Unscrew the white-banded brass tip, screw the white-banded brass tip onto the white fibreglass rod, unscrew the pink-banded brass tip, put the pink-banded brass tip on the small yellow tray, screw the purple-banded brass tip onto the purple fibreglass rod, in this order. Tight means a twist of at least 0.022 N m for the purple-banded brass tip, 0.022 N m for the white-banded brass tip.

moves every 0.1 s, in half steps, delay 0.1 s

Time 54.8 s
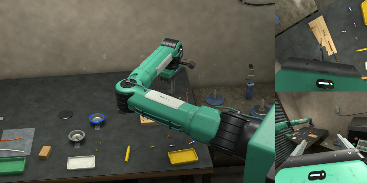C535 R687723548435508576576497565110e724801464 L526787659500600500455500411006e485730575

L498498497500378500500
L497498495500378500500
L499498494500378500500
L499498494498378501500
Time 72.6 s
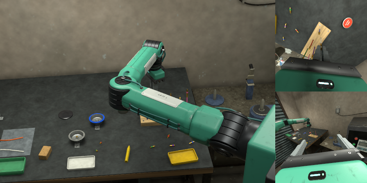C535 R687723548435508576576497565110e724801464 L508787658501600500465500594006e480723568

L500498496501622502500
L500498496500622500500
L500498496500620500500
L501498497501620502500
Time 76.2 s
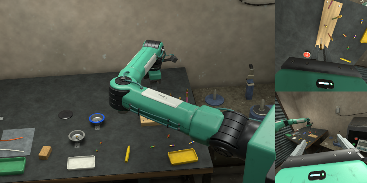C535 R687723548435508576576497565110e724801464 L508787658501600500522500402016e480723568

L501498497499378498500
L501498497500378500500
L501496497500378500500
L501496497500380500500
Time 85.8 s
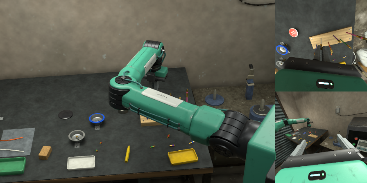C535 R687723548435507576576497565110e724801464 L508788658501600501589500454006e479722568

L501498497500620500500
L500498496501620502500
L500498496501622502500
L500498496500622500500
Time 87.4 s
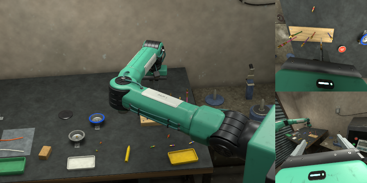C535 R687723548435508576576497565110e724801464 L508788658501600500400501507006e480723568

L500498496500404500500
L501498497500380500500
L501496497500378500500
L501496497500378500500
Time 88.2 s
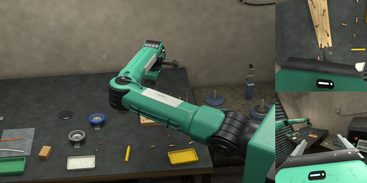C535 R687723548435507576576497565110e724801464 L508788658501600500478500402016e480723568

L501498497500380500500
L501498497500380500500
L500496496500378500500
L501496497502378499500
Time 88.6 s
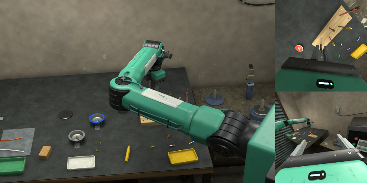C535 R687723548435508576576497565110e724801464 L508788658501600500561499421016e480723569

L501496497502378499500
L500498496500380500500
L500498496500380500500
L501498497500378500500
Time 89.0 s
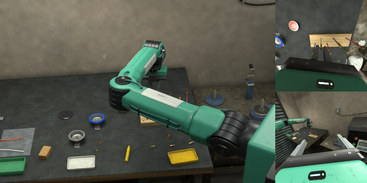C535 R687723548435508576576497565110e724801464 L508788658501600500600499496016e480723568

L501496497499378498500
L501496497499380498500
L500496496500380500500
L500498496500378500500
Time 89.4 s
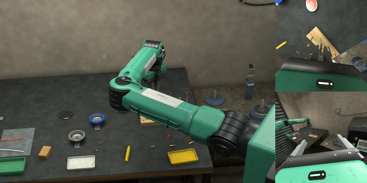C535 R687723548435508576576497565110e724801464 L508788658501600500559500581016e480723569

L500498496500378500500
L501498497500380500500
L501496497500380500500
L501496497499378498500
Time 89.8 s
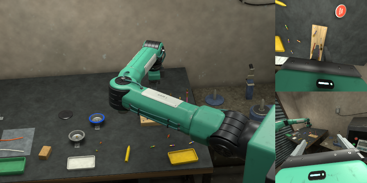C535 R687723548435508576576497565110e724801464 L508788658500600500475500597016e480723569

L500496496499386498484
L501498495500426500500
hold
L501498497
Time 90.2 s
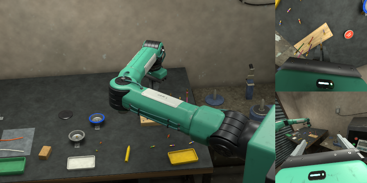C535 R687723548435508576576497565110e724801464 L508788658501600500422501563007e480723568

L501498497500508500500
L501498497500548500500
L501498497500594500500
L501498497502616499500
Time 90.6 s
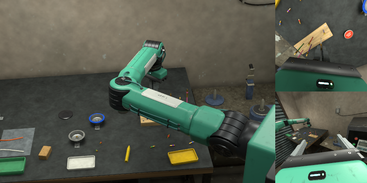C535 R687723548435508576576497565110e724801464 L507788658501600500430501572006e480723569

L501498497503620501500
L501498497501622502500
L501498497501622502500
L501498497500620500500
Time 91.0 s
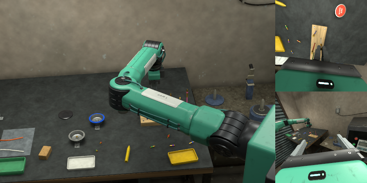C535 R687723548435507576576497565110e724801464 L507788658501600500508500600006e480723569

L500498496502620499500
L500498496500622500500
L501498495501622502500
L501498495501620502500
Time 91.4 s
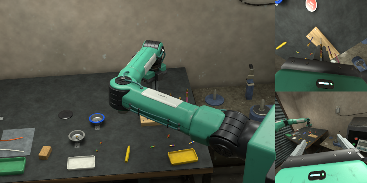C535 R687723548435508576576497565110e724801464 L508788658501600500582499557006e480723569

L500498496500620500500
L500498496500622500500
L500498496500622500500
L500498496500622500500
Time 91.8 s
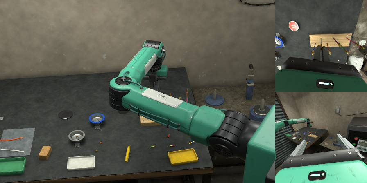C535 R687723548435508576576497565110e724801464 L508788658501600500597499474006e480723569

L500498496500620500500
L500498496501620502500
L500498496501622502500
L500498496500622500500
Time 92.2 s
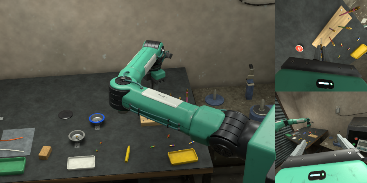C535 R687723548435508576576497565110e724801464 L508788658501600500542500409006e480723568

L500498496500620500500
L500498496501620502500
L500498496501622502500
L500498496501622502500
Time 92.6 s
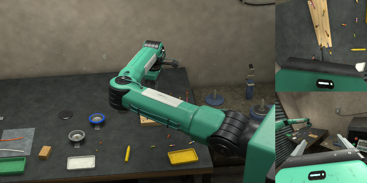C535 R687723548435508576576497565110e724801464 L508788658501600500457501410006e479722568

L501498497501622502500
L501498497499620503500
L501498497499612503500
L501498497500572500500
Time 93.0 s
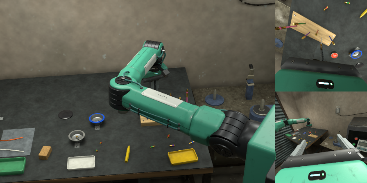C535 R687723548435507576576497565110e724801464 L508788658501600500403501475006e480723568

L501498497500530500500
hold
hold
L501498497502450499510
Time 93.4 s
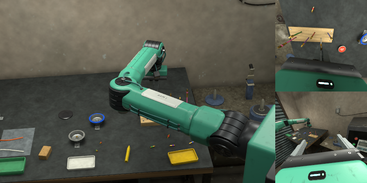C535 R687723548435507576576497565110e724801464 L508788658500600500400500508006e480724569

L501498497502402499500
L501498497500380500500
L500498496499378498500
L500496496499378498500
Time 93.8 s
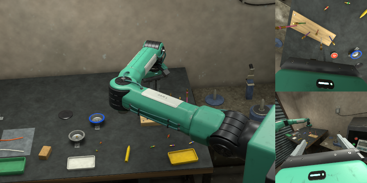C535 R687723548435508576576497565110e724801464 L508788658500600500411500454016e480723569

L500496496500380500500
L501496497500378500500
L501498497502378499500
L501498497502378499500
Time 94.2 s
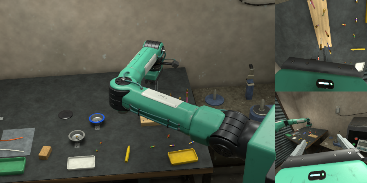C535 R687723548435508576576497565110e725801464 L508788658501600500478500402016e480723569

L500496496500380500500
L500496496500380500500
L501498497500378500500
L501498497500378500500
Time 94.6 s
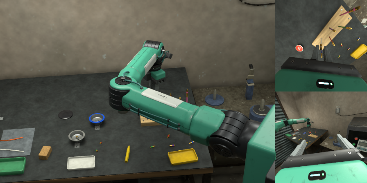C535 R687723548435508576576497565110e725801464 L508788658501600500561500421016e480723568

L501498497499378498500
L500496496500378500500
L500496496500378500500
L500496496500380500500
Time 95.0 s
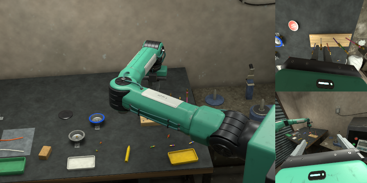C535 R687723548435508576576497565110e724801464 L508788658501600500600499497016e480723569

L501498497502380499500
L501498497500380500500
L500498496500378500500
L501498497500378500500
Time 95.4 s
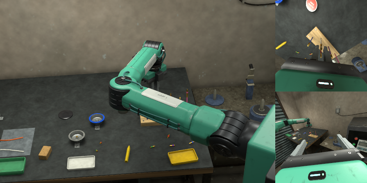C535 R687723548435508576576497565110e724801464 L507788658501600500567499574016e480723568

L500496496500378500500
L501496495499380498500
L500496496499380498500
L501498497500380500500
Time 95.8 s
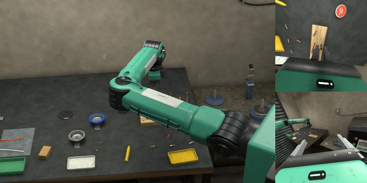C535 R687723548435508576576497565110e724801464 L508788658501600500485500599016e480723568

L501498497500386500484
L501498497500426500500
hold
L500496496500496500500
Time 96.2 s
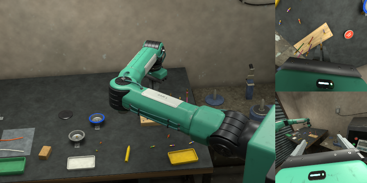C535 R687723548435508576576497565110e725801464 L508788658501600500422501563007e480723569

L500496496502508499500
L500496496500548500500
L500496496501594502500
L500496496501616502500
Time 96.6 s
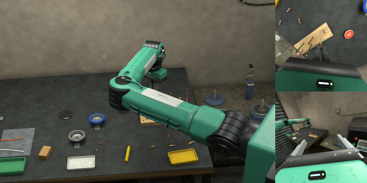C535 R687723548435508576576497565110e725801464 L508788658501600500430501571007e480723568

L500496496501620502500
L500496496501622502500
L501496497501622502500
L501496497501620502500
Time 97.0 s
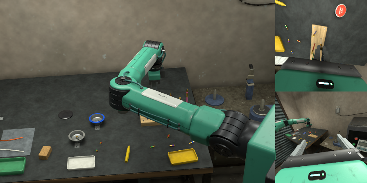C535 R687723548435508576576497565110e725801464 L508788658501600500508500600007e480723568

L500496496500622500500
L500496496500622500500
L500496496501620502500
L500496496503620501500
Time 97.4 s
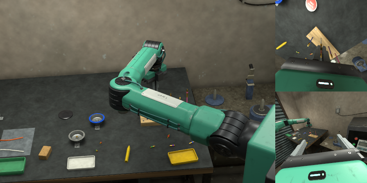C535 R687723548435508576576497565110e725801464 L508788658501600500582500557007e480723569

L500496496500620500500
L501496497500622500500
L501496497500622500500
L501496497502622499500
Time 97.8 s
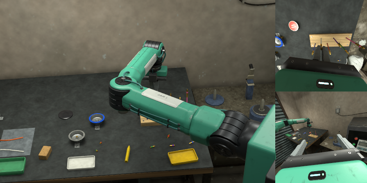C535 R687723548435508576576497565110e725801464 L508788658501600500597499474007e480723569

L500496496501620502500
L500496496501620502500
L500496496500620500500
L501496497500622500500
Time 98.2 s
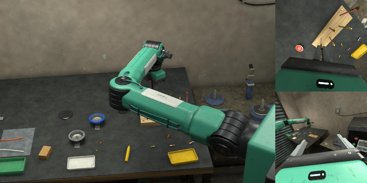C535 R687723548435508576576497565110e725801464 L508788658500600500542500409007e480723568

L501496497501622502500
L501496497501622502500
L500496496500620500500
L500496496500620500500
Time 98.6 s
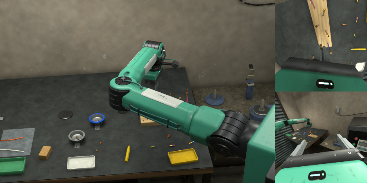C535 R687723548435508576576497565110e725801464 L508788658501600500448500415007e480723568

L500496496501622502500
L500496496501622502500
L500496496500614500500
L500496496500572500500
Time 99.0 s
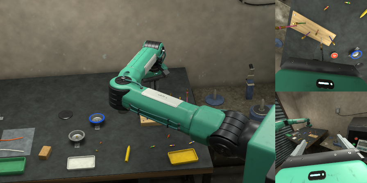C535 R687723548435508576576497565110e725801464 L508788658501600500403501475007e480723568

L500496496501528502500
hold
hold
L500496496500452500510
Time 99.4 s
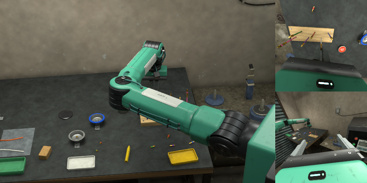C535 R687723548435508576576497565110e725801464 L508788658501600500400501507007e480722568

L500496496500402500509
L501498497500380500500
L502498496499380498500
L502498496499380498500
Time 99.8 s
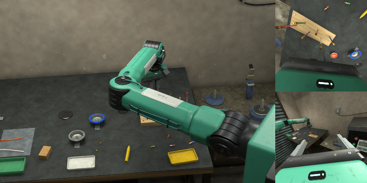C535 R687723548435507576576497565110e725801464 L507788658500600500411500454016e480723568

L500496496500378500500
L501498497500378500500
L501496497500380500500
L501498497502380499500
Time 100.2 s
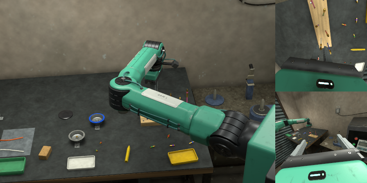C535 R687723548435508576576497565110e724801464 L508788658501600500479500402016e480723569

L500496496502378499500
L500496496500378500500
L501496497500380500500
L501498497500380500500
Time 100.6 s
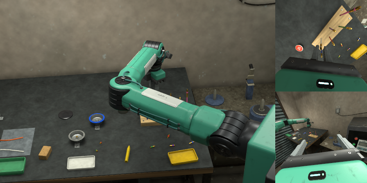C535 R687723548435507576576497565110e725801464 L507788658501600500561500421016e480723568

L501498497500378500500
L500498496502378499500
L500496496502380499500
L500496496499380498500
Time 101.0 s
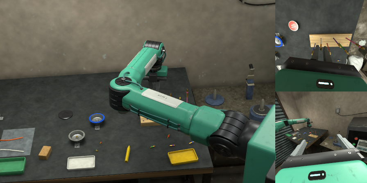C535 R687723548435508576576497565110e725801464 L508788658501600500600499497016e480723568

L501498497499378498500
L501498497500378500500
L501496497500378500500
L500496496500380500500
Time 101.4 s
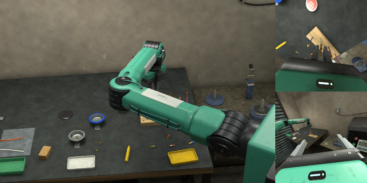C535 R687723548435508576576497565110e725801464 L507788658501600500567499575016e480723568

L500496496500380500500
L500498496500380500500
L501498497499380498500
L501498497499378498500
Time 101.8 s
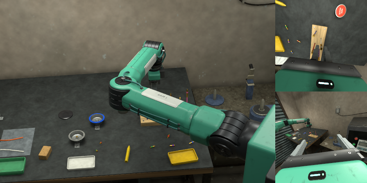C535 R687723548435508576576497565110e725801464 L507788658500600500486500599016e480723568

L501496497500386500484
L500496496500428500500
L501496495500472500500
hold
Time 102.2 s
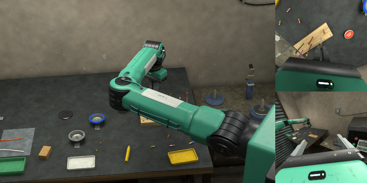C535 R687723548435508576576497565110e725801464 L508788658501600500423501563007e480723569

L500496496500508500500
L500496496500550500500
L500498496500594500500
L501498497501616502500
